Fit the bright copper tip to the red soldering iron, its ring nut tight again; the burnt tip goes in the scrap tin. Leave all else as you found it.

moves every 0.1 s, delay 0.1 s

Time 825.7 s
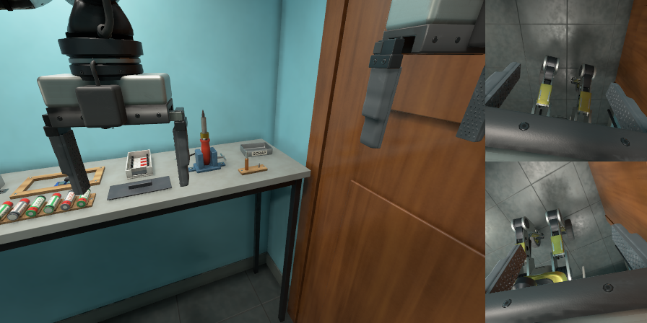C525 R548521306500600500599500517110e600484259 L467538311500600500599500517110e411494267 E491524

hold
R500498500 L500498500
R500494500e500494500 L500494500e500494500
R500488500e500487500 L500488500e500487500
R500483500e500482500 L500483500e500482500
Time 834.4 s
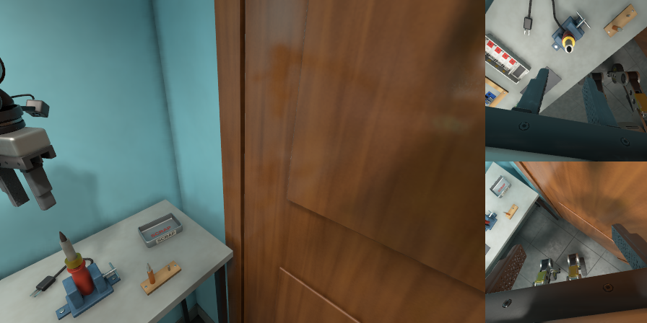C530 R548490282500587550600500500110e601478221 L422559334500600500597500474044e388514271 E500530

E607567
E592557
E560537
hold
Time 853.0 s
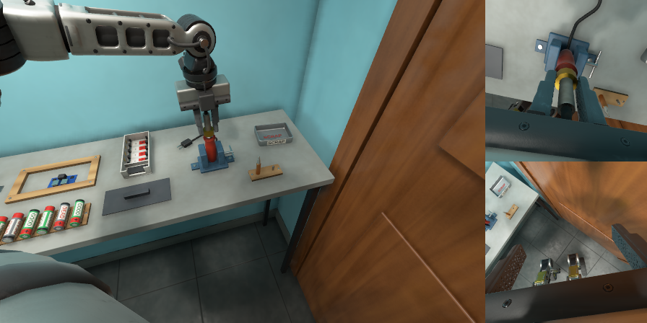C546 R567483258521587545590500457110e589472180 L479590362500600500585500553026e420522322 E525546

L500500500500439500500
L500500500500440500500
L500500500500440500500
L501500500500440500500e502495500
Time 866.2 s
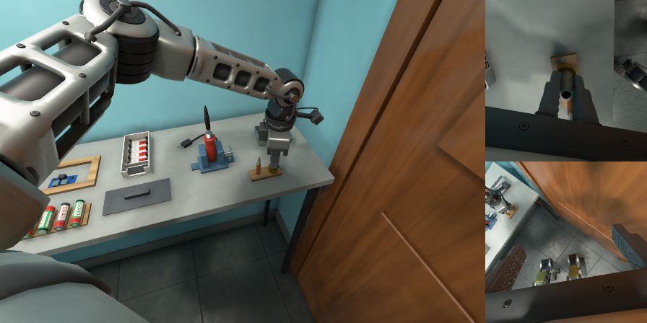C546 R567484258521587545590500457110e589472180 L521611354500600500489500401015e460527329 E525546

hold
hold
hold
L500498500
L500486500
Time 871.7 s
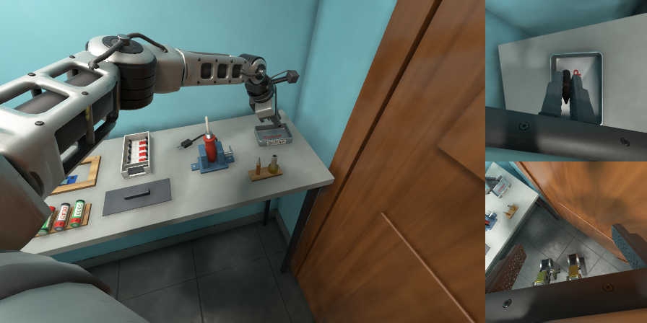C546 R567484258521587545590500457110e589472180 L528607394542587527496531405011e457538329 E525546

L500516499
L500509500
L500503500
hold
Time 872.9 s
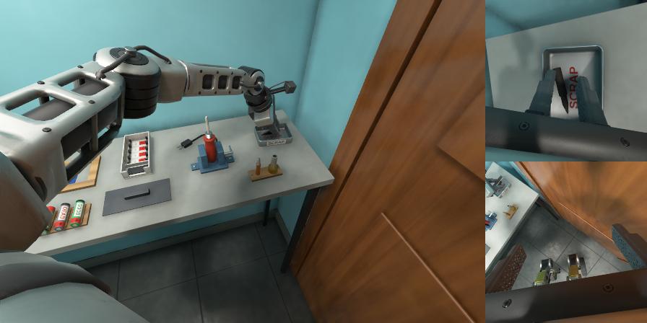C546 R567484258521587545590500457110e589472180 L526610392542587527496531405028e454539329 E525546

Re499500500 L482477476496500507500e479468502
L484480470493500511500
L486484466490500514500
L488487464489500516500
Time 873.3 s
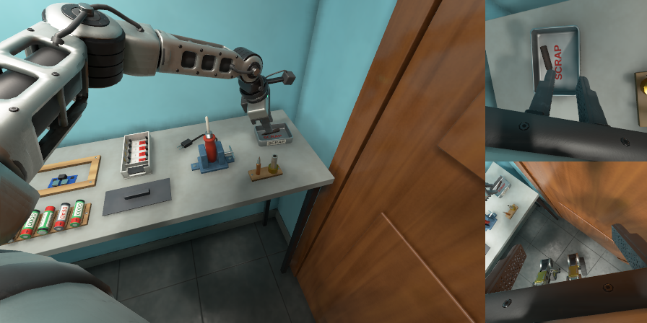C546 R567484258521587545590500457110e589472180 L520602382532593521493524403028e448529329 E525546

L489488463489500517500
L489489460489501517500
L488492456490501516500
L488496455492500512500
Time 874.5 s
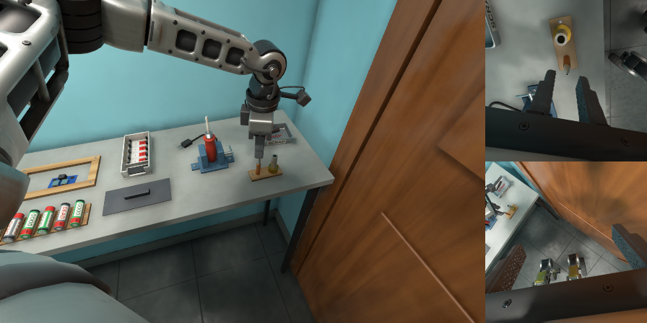C546 R567484258521587545590500457110e589472180 L511599351500600500489500401028e448517328 E525546

L500525500
L500526500
L500524500
L500520500
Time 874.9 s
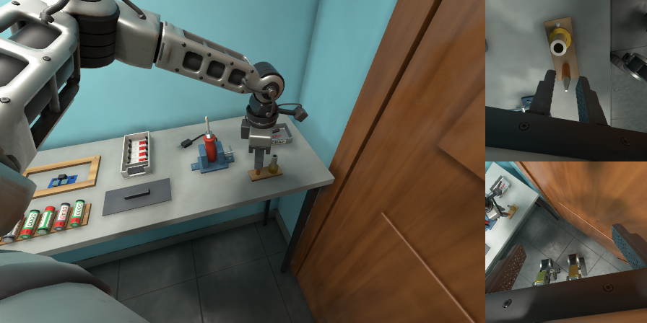C546 R567484258521587545590500457110e589472180 L511610350500600500489500401028e450523329 E525546

L500512500e504502500
Le503499500
hold
L500500500500500500472
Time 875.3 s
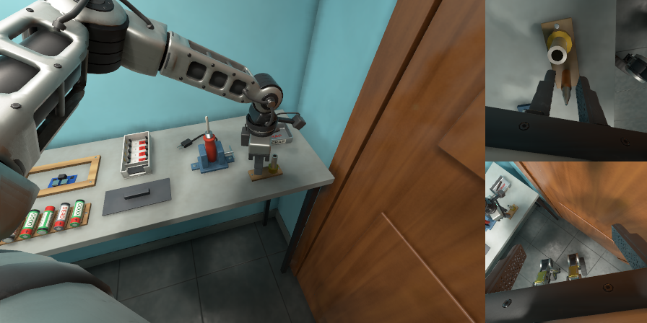C546 R567484258521587545590500457110e589472180 L511612350500600500489500401028e451523329 E525546

hold
hold
hold
L500497500
L500486500
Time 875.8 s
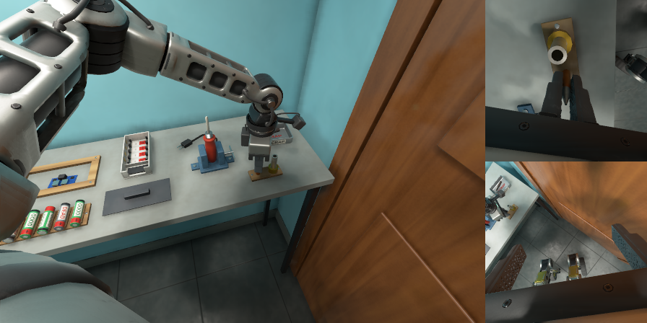C546 R567484258521587545590500457110e589472180 L511613350500600500489500401010e451524329 E525546

L499472500
L496459501
L491452503
L482452507
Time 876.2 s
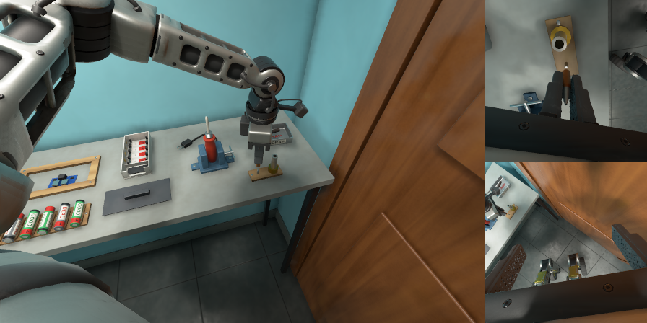C546 R567484258521587545590500457110e589472180 L510599351500600500489500401010e446515327 E525546

L473455510
L468457511
L467459511
L464464512
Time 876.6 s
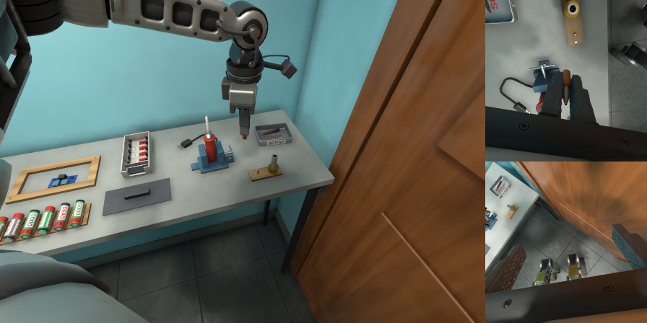C546 R567484258521587545590500457110e589472180 L500581354501600500489500401010e436510324 E525546

L460472514
L462487514e476498490
L468500512
L482504507
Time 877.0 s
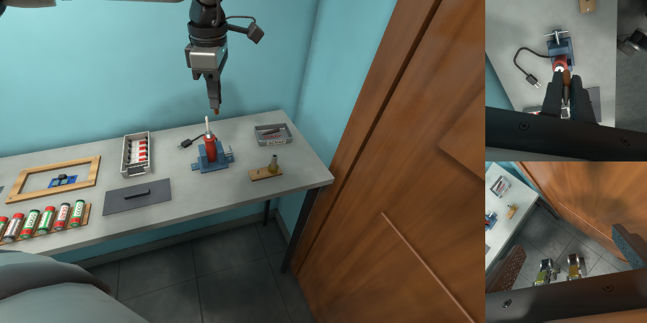C546 R567484258521587545590500457110e589472180 L484570360501600500489500401010e424507320 E525546

L494502502
hold
hold
L500506500
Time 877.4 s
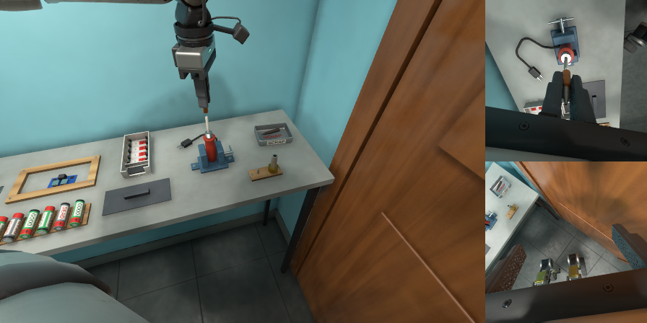C546 R567484258521587545590500457110e589472180 L479571362500600500489500401010e421508319 E525546

L500511499
L500512500
L501509500
L500506500
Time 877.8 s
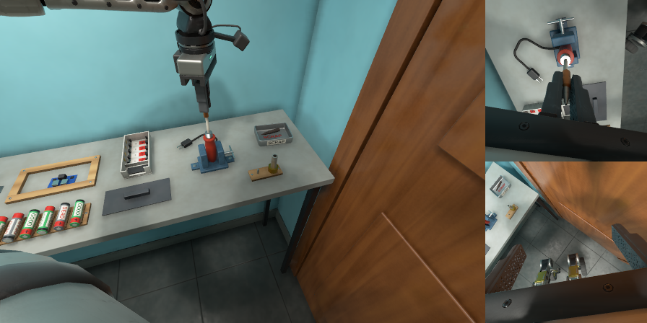C546 R567484258521587545590500457110e589472180 L479575362500600500489500401010e421509319 E525546

hold
hold
hold
L501506500
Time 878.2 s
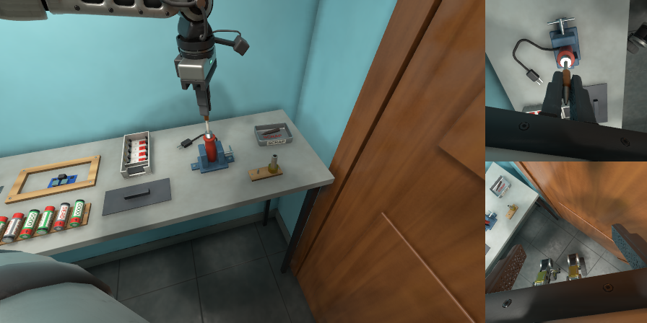C546 R567484258521587545590500457110e589472180 L479576361500600500489500401010e421510319 E525546

L501513500
L500517500
L500515500
L500509500
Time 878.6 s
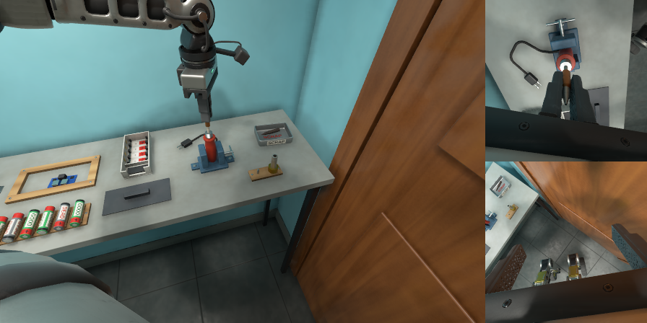C546 R567484258521587545590500457110e589472180 L479582362500600500489500401010e422512320 E525546

hold
hold
hold
L500500500500500500518
hold
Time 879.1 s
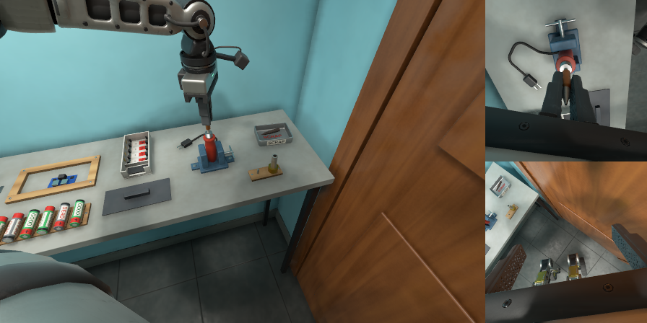C546 R567484258521587545590500457110e589472180 L479583361500600500489500401022e422512320 E525546

hold
hold
L500493500
L500481500
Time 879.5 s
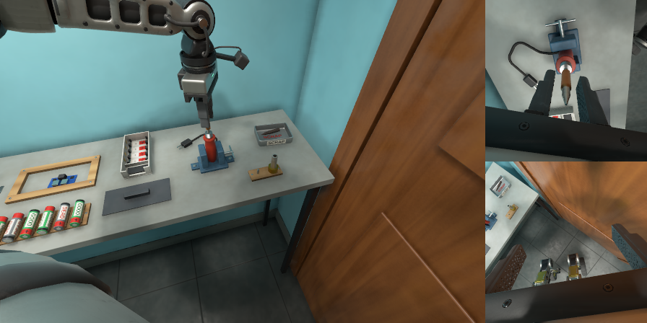C546 R567484258521587545590500457110e589472180 L479583361500600500489500401028e422512320 E525546

L502469499
L507459498
L520466496e515482500
L537486494
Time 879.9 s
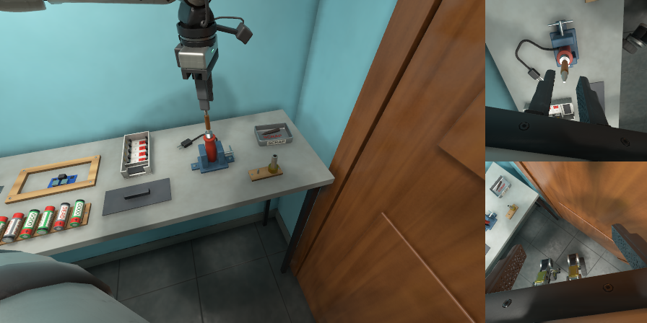C546 R567484258521587545590500457110e589472180 L483567361500600500489500401028e424506319 E525546

L545510492
L544527492
L539535493
L536538493
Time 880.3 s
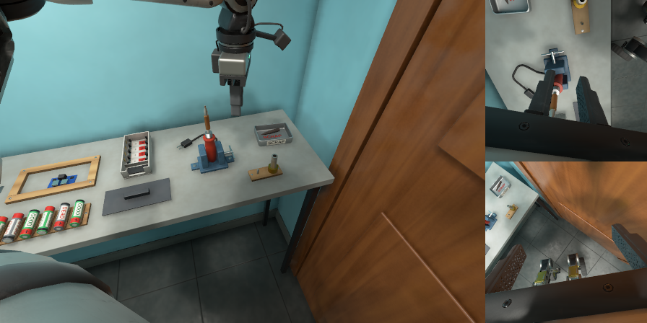C546 R567484258521587545590500457110e589472180 L501576357500600500489500401028e439507324 E525546

L536539493
L536539494
L533536494
L527530494
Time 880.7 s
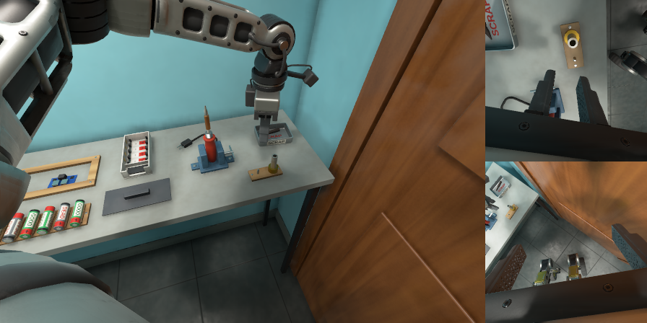C546 R567484258521587545590500457110e589472180 L517593354500600499489499401028e454515328 E525546

L518520496
L508508499
L502501500
hold
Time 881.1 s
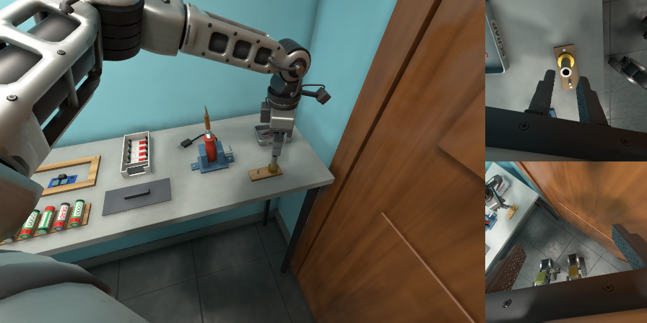C546 R567484258521587545590500457110e589472180 L522598354500600500489500401028e459519328 E525546

hold
hold
L499513500
L499527500
L500533500
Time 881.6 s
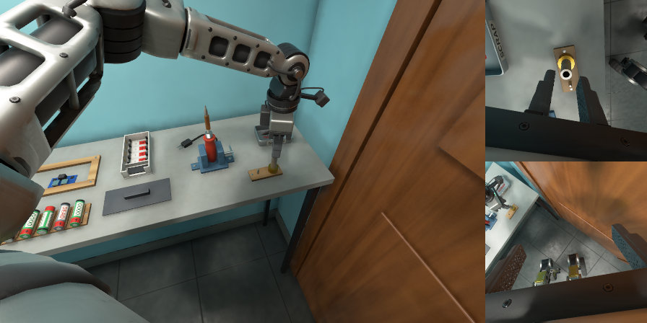C546 R567484258521587545590500457110e589472180 L521603353500600500489500401028e459521328 E525546

L500529500
L500517500
L500505500
hold
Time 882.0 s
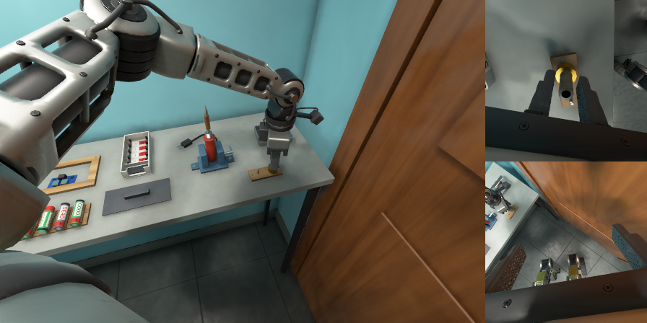C546 R567484258521587545590500457110e589472180 L521611354500600500489500401028e461526329 E525546

L500500500500500500471
hold
L500500500
hold
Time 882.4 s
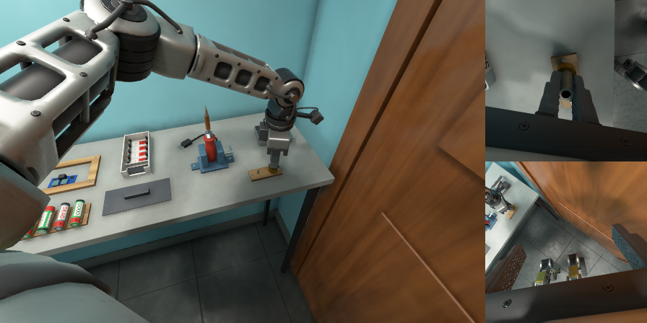C546 R567484258521587545590500457110e589472180 L521611354500600500489500401015e461526329 E525546

L500498500
L500486500
L500471500
L497457500e490473497
L492450501
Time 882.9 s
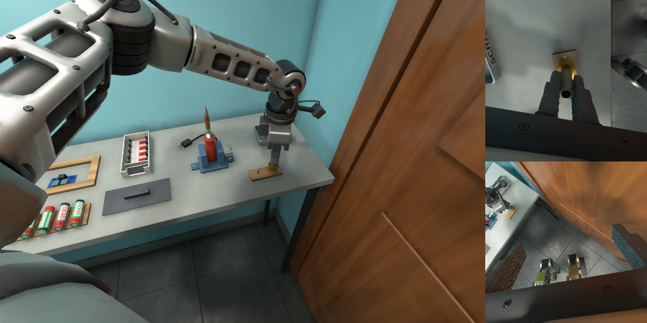C546 R567484258521587545590500457110e589472180 L521605354500600500489500401015e460523328 E525546

L481451504
L471455506
L465458507
L464459507
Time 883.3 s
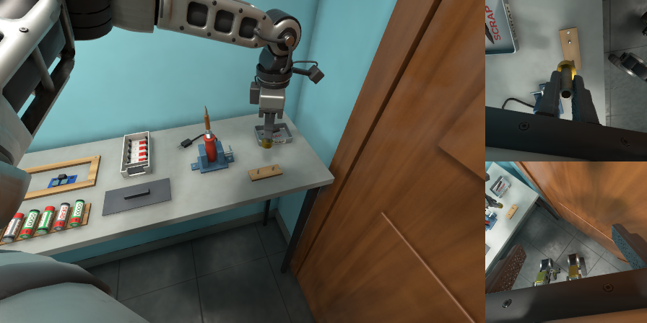C546 R567484258521587545590500457110e589472180 L512582355500600500489500401015e446509326 E525546

L464459506
L463460507
L459466508
L456474508
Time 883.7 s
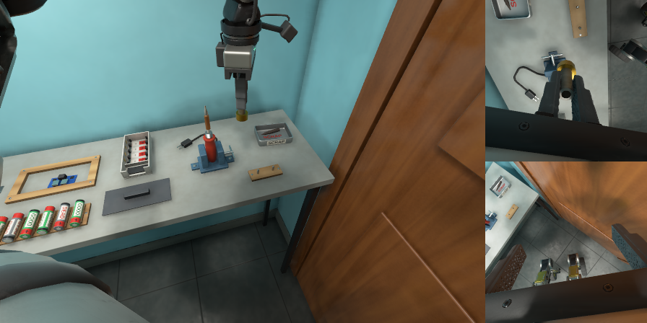C546 R567484258521587545590500457110e589472180 L496565359500600500489500401015e432504321 E525546

L459488508
L466500507
L480504504
hold
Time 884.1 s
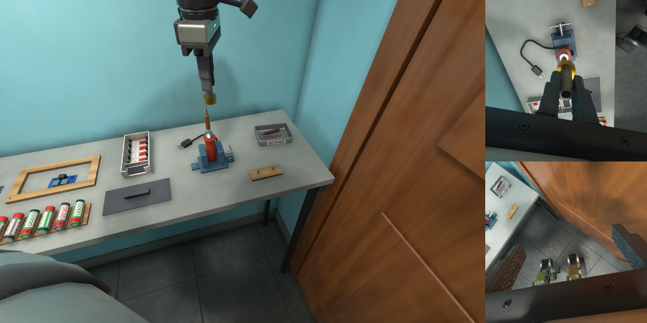C546 R567484258521587545590500457110e589472180 L481560361500600500489500401015e423505318 E525546

hold
hold
hold
L500510500e499501500
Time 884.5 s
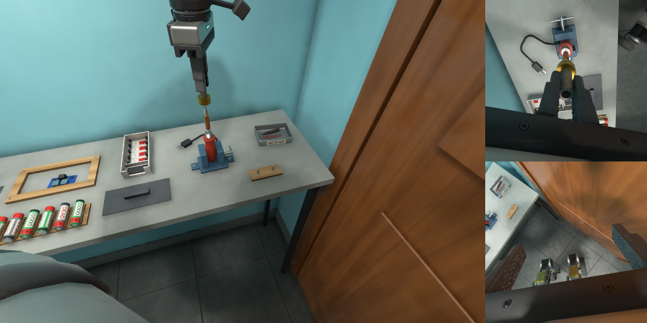C546 R567484258521587545590500457110e589472180 L479561361500600500489500401015e422505318 E525546

L499519500e499503501
L499523500
L500523500
L500523500
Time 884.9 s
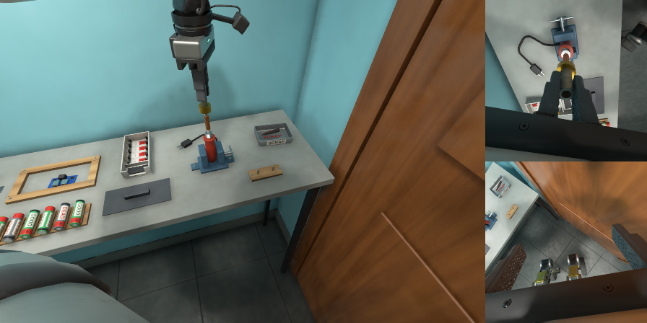C546 R567484258521587545590500457110e589472180 L479569361500600500489500401015e421508319 E525546

L500524500
L500524500
L500523500
L500519500
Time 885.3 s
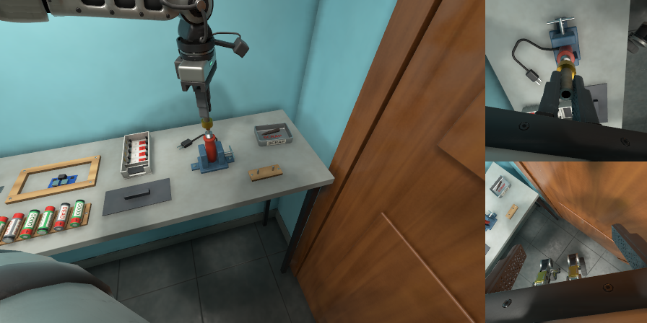C546 R567484258521587545590500457110e589472180 L479579361500600500489500401015e421512320 E525546

L500514500
L500508499
hold
L500500500
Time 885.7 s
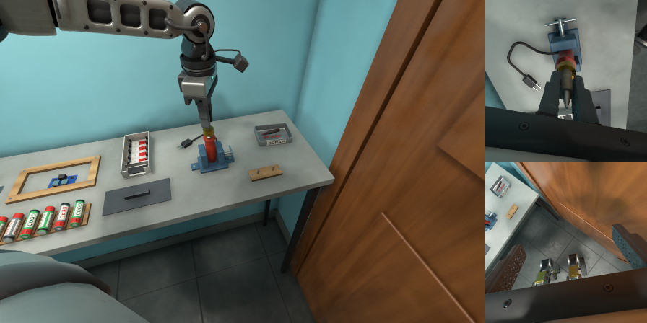C546 R567484258521587545590500457110e589472180 L479584361500600500489500401015e422513320 E525546

hold
L500500500500500500525
hold
hold
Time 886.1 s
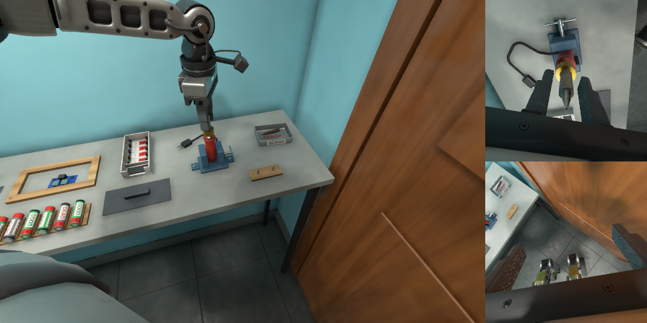C546 R567484258521587545590500457110e589472180 L479584361500600500489500401040e422513321 E525546

hold
L500501500500498500500
L500505500500489500500
L500511500500480500500
L501513500500476500500
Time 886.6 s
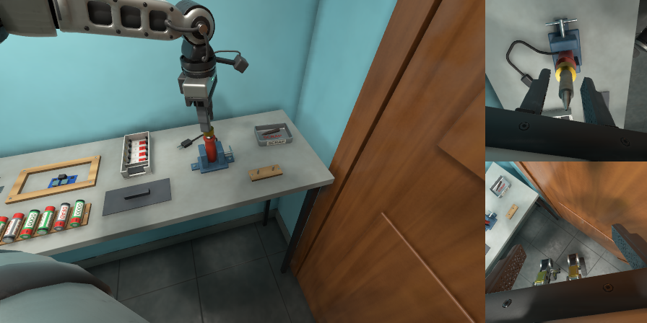C546 R567484258521587545590500457110e589472180 L479586362500600500500500400040e422514321 E525546

L501512500500477500500
L500507500500485500500
Le502497500
hold
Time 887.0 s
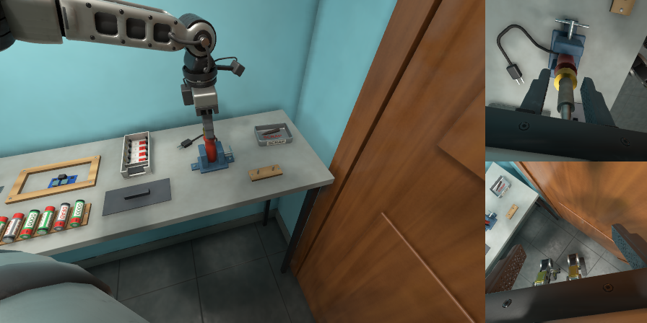C546 R567484258521587545590500457110e589472180 L479590361500600500526500404040e422515321 E525546

hold
L500500500500524500460
L500500500500548500500
L500500500500557500500
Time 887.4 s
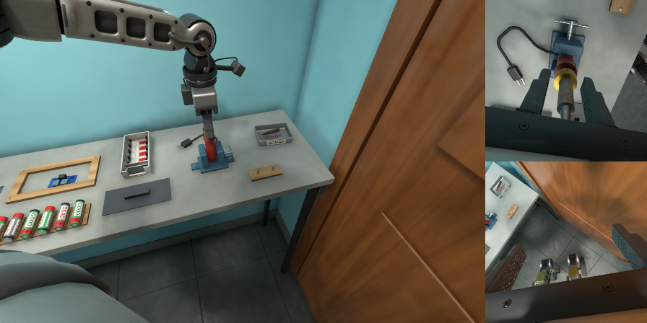C546 R567484258521587545590500457110e589472180 L479590362500600500503500400027e422515321 E525546

L500500500500557500500
L500500500500557500500e499502500
L500500500500557500500
L500500500500558500500
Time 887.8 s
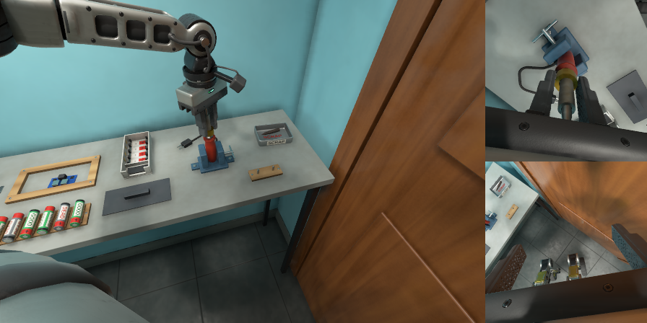C546 R567484258521587545590500457110e589472180 L479590361500600500427500432027e422516322 E525546

L500500500500558500500
L500500500500557500500e499502500
L500501500500557500500
L500501500500557500500
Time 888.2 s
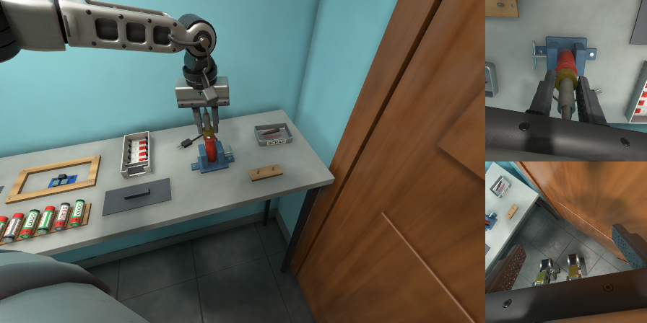C546 R567484258521587545590500457110e589472180 L479590361500600500401500511027e421518322 E525546

L501501500500557500500
L501501500500558500500e500501500
L501501500500558500500
L501501500500557500500
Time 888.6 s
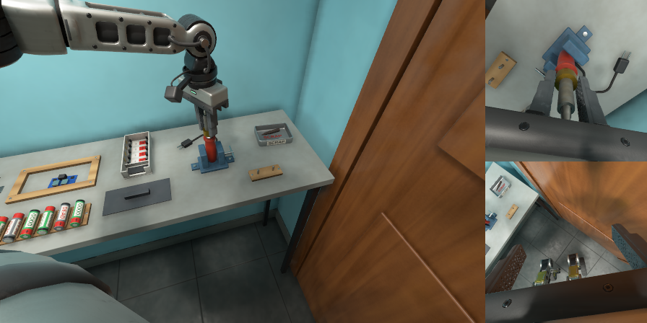C546 R567484258521587545590500457110e589472180 L479590362500600500443500582027e421519322 E525546

L501501500500557500500
L501501500500558500500e500500500
L501501500500558500500
L501501500500557500500
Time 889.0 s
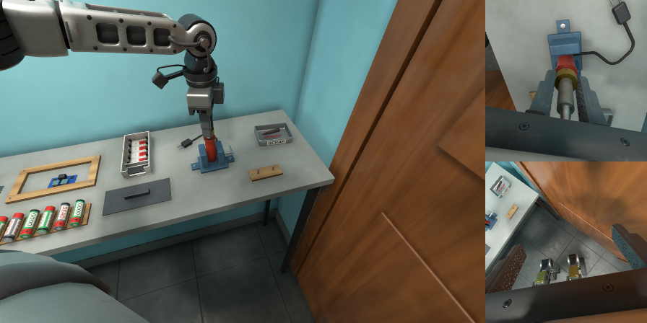C546 R567484258521587545590500457110e589472180 L479590362500600500525500597027e421520322 E525546

L501501500500557500500
L501501500500558500500
L501501499499558500500e500501500
L501501499499557500500
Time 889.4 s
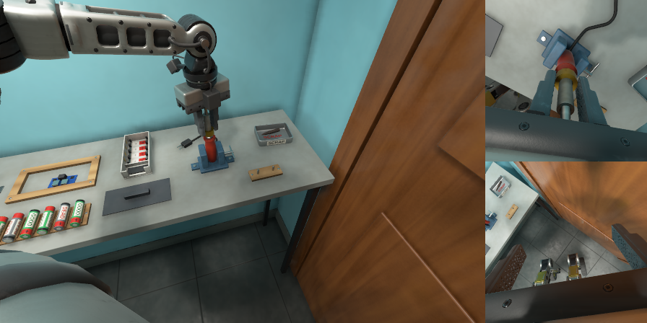C546 R567484258521587545590500457110e589472180 L479590362500600501590500545027e421521322 E525546

L501501499500557500500
L501501499500557500500
L500501499499554500500e500500500
L500501499499534500500
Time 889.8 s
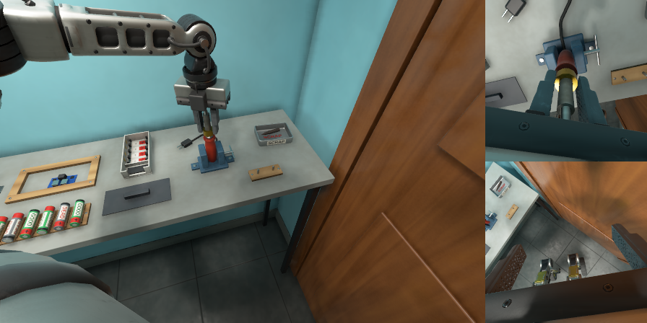C546 R567483258521587545590500457110e589472180 L479590362500600501593500463027e420522322 E525546

hold
L500501499500502500500
hold
hold
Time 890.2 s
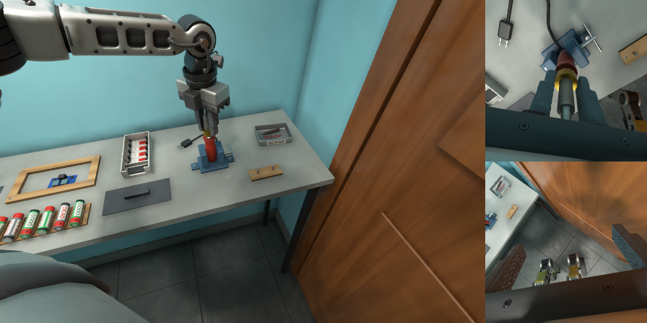C546 R567484258521587545590500457110e589472180 L479590362500600501583500444027e420522322 E525546

L500501499499475500513
L500501499499450500500
L500501499500440500500
L500500501500439500500e501496500
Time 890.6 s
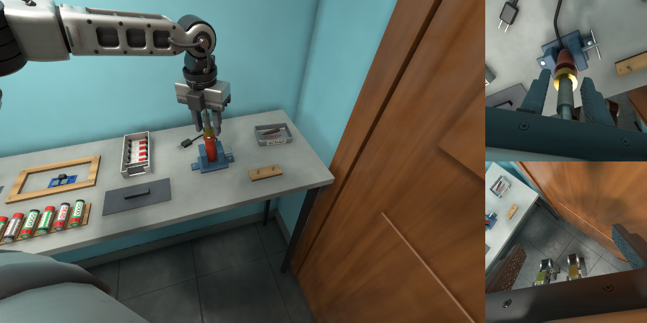C546 R567484258521587545590500457110e589472180 L479590361500600500599500488040e420522322 E525546

L500500501500439500500
L500499501500440500500
L500500500500440500500
L500500500500439500500e501497500
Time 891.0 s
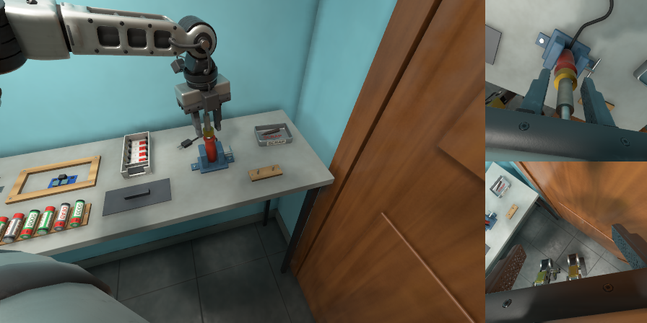C546 R567484258521587545590500457110e589472180 L479591362500600500578500562040e421521322 E525546

L500500500500440500500
L500499500500440500500
L500500500500440500500e502495500
L500500500500440500500
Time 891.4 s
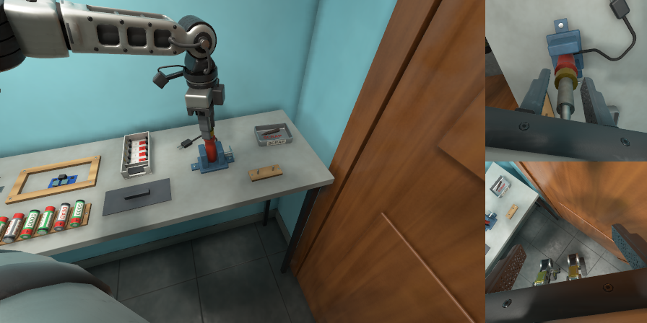C546 R567484258521587545590500457110e589472180 L479591362500600500488500599040e421520322 E525546

L500499500500440500500
L500500500500439500500
L500500500500439500500
L500500500500440500500e502495500
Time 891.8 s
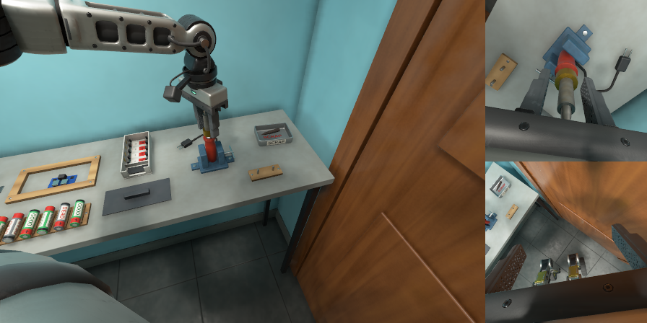C546 R567484258521587545590500457110e589472180 L479590362500600500421500562040e421519322 E525546

L500500500500440500500
L500499500500440501500
L500500500500440500500
L500500500500440500500e502495500
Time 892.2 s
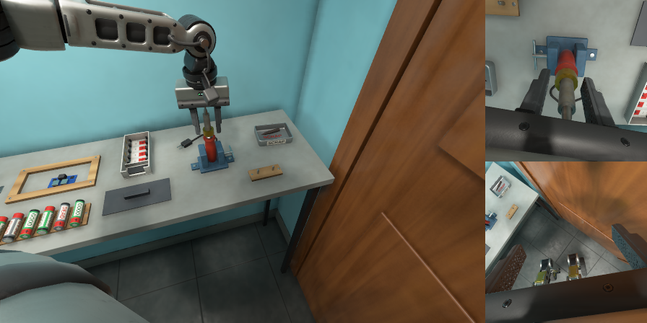C546 R567484258521587545590500457110e589472180 L479590362500600500406500466040e422517322 E525546

L500500500500440500500
L500499500500440500500
L500500500500440500500
L500500500500448500460e503495500
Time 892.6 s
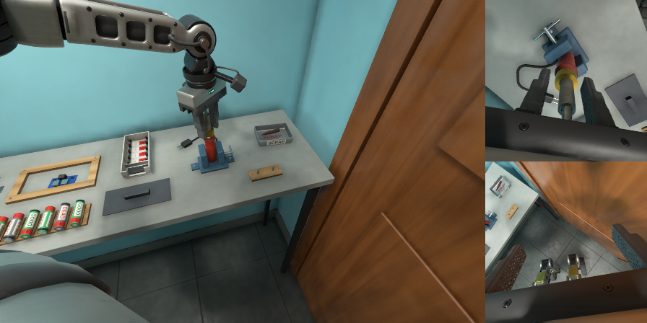C546 R567484258521587545590500457110e589472180 L479590362500600500468500405040e422516321 E525546

L500500500500489500500
L500500500500534500500
L500500500500556500500
L500500500500560500500
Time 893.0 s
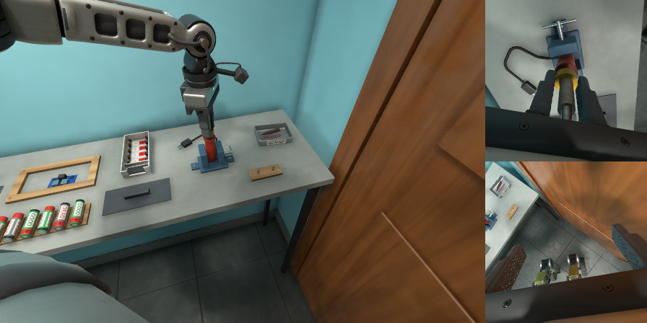C546 R567483258521587545590500457110e589472180 L479590362500600500475500403027e422515321 E525546

L500500500500561500500e500503501
L500500500500561500500
L500500500500560500500
L500500500500560500500
